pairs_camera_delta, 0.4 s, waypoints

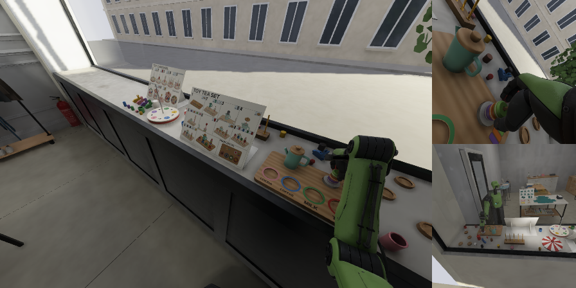R 473 108 559, 26 80 53, 36 -59 72, 47, tips 15 16 124, 24 78 126, 6 77 125, -10 40 65. Base. Camera 523, 0 -77 -63

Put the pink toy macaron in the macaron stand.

position x=+3 y=-18 z=-16 rotation rx=+0.4 ry=+0.7 rz=+0.0 grip=-1 thumb thumb_x=+0 thumb_y=-1 thumb_z=+0 index index_x=+0 index_y=+0 index_z=+0 middle middle_x=+0 middle_y=-1 middle_z=+0 ring ring_x=+0 ring_y=+0 ring_z=+0 | base forward=+0 left=+0 turn_left=+0.0
